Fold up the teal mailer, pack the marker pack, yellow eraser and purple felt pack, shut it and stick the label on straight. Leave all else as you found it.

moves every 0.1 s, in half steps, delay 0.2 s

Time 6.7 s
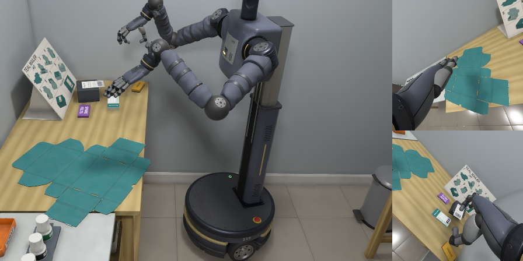C533 R432683720500600500405500468065t515517607i516578608m504615614r485609609l468597595e475697775 L444692605500600500595500532030t556396574i527356597m505346602r482355598l460379587e526683573

Rm500504500r500504500l499503500
Rm500504500r500504500l499503500
Rm500504500r500504500l499503500
Rm500504500r499504500l499503500
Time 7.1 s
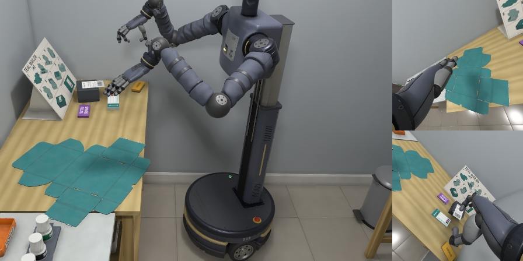C533 R432682720500600500405500468067t515517607i516578608m504620614r485614610l468600595e477695776 L444691605500600500595500532030t556396574i527356597m505346602r482355598l460379587e527680573

Rm500504500r499504500l499503500 B500500502
Rm500504500r499504500l500503500 B498500508
Rm500504500r500504500l500503500 L500500500 B496500518
Rm500504500r500504499l500503499 B494500529
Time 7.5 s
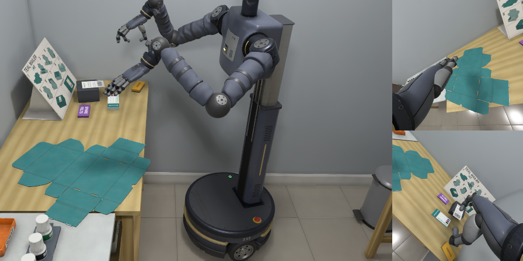C533 R432682720500600500405500467070t515517607i516578608m504625614r484619610l467604595e476695776 L445690604500600500595500533030t556396574i527356597m505346602r482355598l460379587e527680573

R503498495m500504500r500504499l499503499 L505498496 B492500539
Rm500504499r500504499l499503499 B490500547
Rm500504499r500504499l499503499 B488499555
Rm500504499r500504499l499503499 L503500499 B487499562
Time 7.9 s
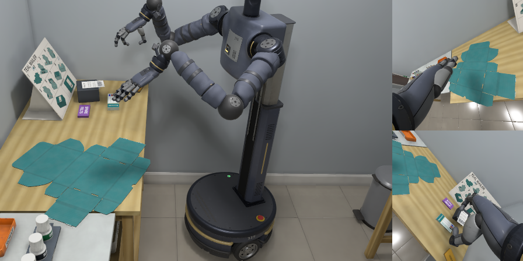C533 R433683707500600500409500459073t515517607i516578608m504631614r484624609l466608594e472695769 L456691594500600500591500541030t556396574i527356597m505346602r482355598l460379587e539680570

Rm500504499r500504499l499503499 B485499568
R503498499m500504499r500504499l499503499 B484499573
Rm500504499r500504498l499503499 L503498499 B483499577
Rm500504498r499504498l499503499 B483499580
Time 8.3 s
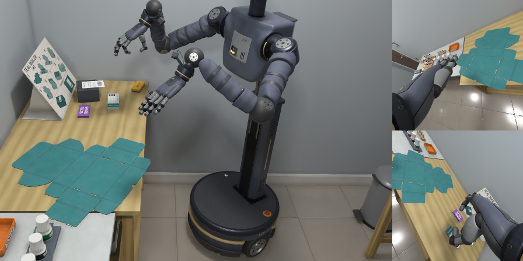C533 R438683683500600500418500442075t515517607i516578608m504636613r484630607l465612592e466695751 L483691575500600500582500558030t556396574i527356597m505346602r482355598l460379587e567680568

Rm500504498r499504498l499503498 B483499581
R500500500m500504498r499504498l499503498 B483499582
Rm500504498r500504498l499503498 B483498581
Rm500504498r500504497 B483499578
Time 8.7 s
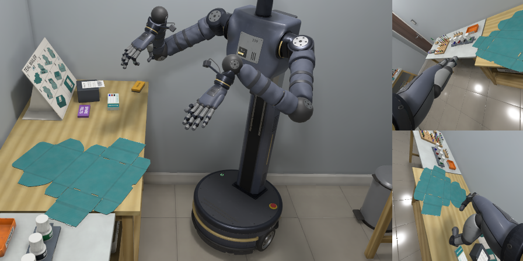C533 R452682654500600500435500424078t515517607i516578608m504641610r483635605l464616591e462695727 L521691560500600500565500576030t556396574i527356597m505346602r482355598l460379587e603680574

Rm500504498r500504497l500503498 B484499573
Rm500504498r500504497l500503498 B485499569
Rm500504497l499503498 B486499564
Rm500504496r500503497l499503497 L497500501 B488499556
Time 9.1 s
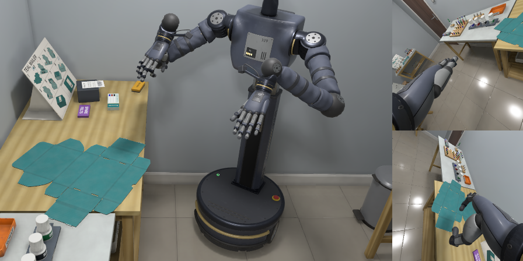C533 R470682630500600500454500411081t515517607i516578608m504647608r483640601l463620588e463695704 L559691555500600500547500589030t556396574i527356597m505346602r482355598l460379587e637680587

R499500502m500505495r500503497 B490499548
B492499540
B493499530
R497500501 L497500501 B495499520
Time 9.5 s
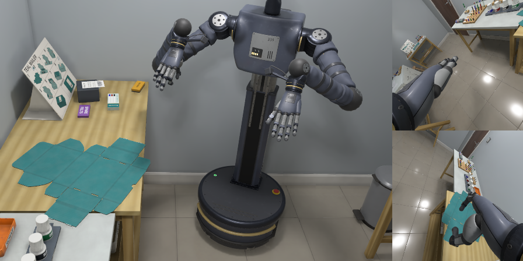C533 R487682616500600500469500405084t515516607i516578608m504652603r483644598l462623585e468695686 L586691557500600500531500595030t556396574i527356597m505346602r482355598l460379587e659681602

R496500502 B498499510
R496500502 L494500501 B502499502
L494500498 B508499499
B516499500
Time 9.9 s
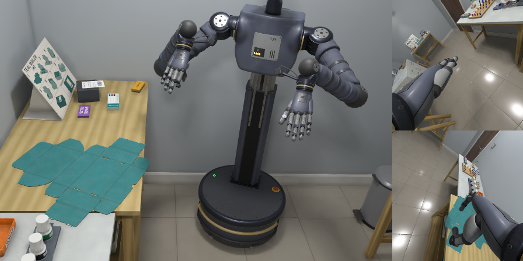C533 R492682613500600500474500404085t515516607i516578608m504654601r483645597l462623585e470695681 L595690558500600500526500596030t556396574i527356597m505346602r482355598l460379587e667681609

B524500502
B531500503
B538500503
B545500502
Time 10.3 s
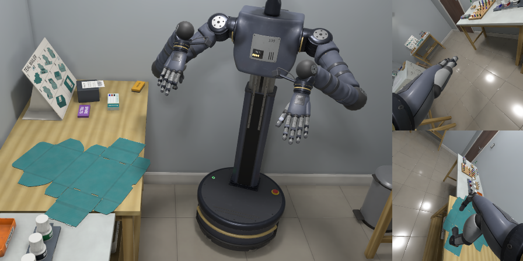C533 R489682606500600500473500404085t515516607i516578608m504654601r483645597l462623585e468695676 L591690551500600500527500596030t556396574i527356597m505346602r482355598l460379587e664680602

B551500502
B556500501
B560500501
B564500501
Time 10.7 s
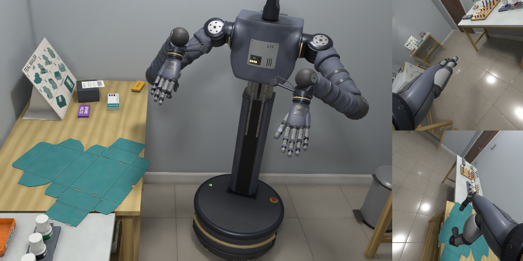C533 R484682587500600500473500404085t515516607i516578608m504654601r483645597l462623585e464695657 L586690532500600500527500596030t556396574i527356597m505346602r482355598l460379587e659680584

B567500500
B570500500
B571500500
B571500500
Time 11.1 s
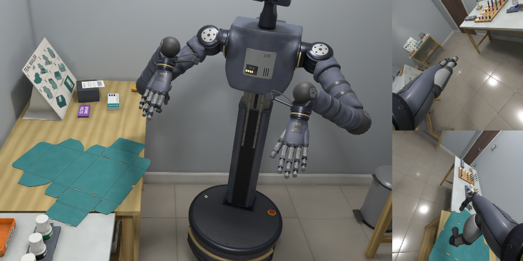C533 R476682560500600500473500404085t515516607i516578608m504654601r483645597l462623585e456695631 L578690504500600500527500596030t556396574i527356597m505346602r482355598l460379587e652680558

B570500500
B569500500
B567500500
B564500500
